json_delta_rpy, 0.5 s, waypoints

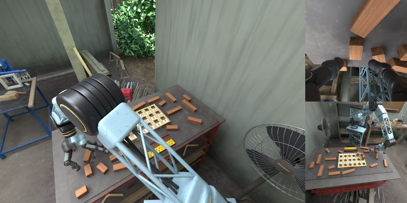R 372 564 88, -42 -27 -87, 52 -85 1, 50, tips 0 -38 175, 30 124 157, 0 35 178, -30 124 157. Base. Camera 25 202 822, 76 -1 -65, -2 -100 0

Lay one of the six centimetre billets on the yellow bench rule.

{"arm": {"position": {"x": 1.2, "y": 1.2, "z": -10.4}, "rotation": {"roll": 0.3, "pitch": 0.0, "yaw": 0.0}, "grip": 0.29, "thumb": {"thumb_x": 0.0, "thumb_y": 4.0, "thumb_z": 0.0}, "index": {"index_x": 0.0, "index_y": 0.1, "index_z": -0.1}, "middle": {"middle_x": 0.0, "middle_y": -4.0, "middle_z": 0.0}, "ring": {"ring_x": 0.0, "ring_y": 0.3, "ring_z": -0.3}}, "base": {"forward": 0.6, "left": 0.0, "turn_left": 0.0}}
